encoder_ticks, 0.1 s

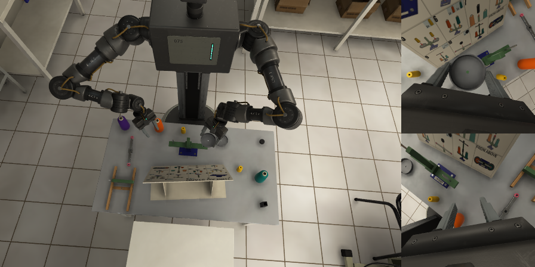R joints 57 55 -98 137 -44 -49 -80, 344 -212 181, 32 32 -89, 71 -71 0, 54. L joints 85 21 -125 131 -41 -51 -44, 390 90 203, 35 -33 -88, -69 -72 0, 80. Torso joints 843. Base. Camera 871 -4 1388, -40 4 -92, -1 100 5
2699,2673,928,3607,1548,1489,1139,54,3013,2292,620,3538,1577,1471,1551,80,843,0,0,2048

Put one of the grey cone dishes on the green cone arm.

2702,2670,927,3609,1543,1488,1147,54,2957,2272,626,3495,1608,1455,1486,76,843,0,0,2048
